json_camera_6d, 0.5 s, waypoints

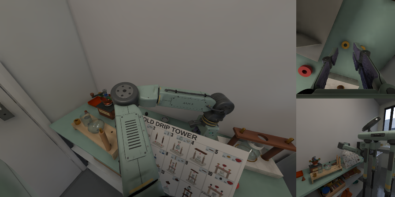R 257 222 525, -9 82 57, -3 -57 82, 37. Base. Camera 1347, 0 -82 -57
{"arm": {"position": [0.257, 0.222, 0.525], "rotation": [-0.996, -0.054, -0.075, -0.030, -0.572, 0.820], "gripper": 0.037}, "base": [0.000, 0.000, 0.000]}

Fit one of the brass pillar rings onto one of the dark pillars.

{"arm": {"position": [0.258, 0.273, 0.561], "rotation": [-0.996, -0.054, -0.074, -0.030, -0.574, 0.818], "gripper": 0.037}, "base": [0.000, 0.000, 0.000]}
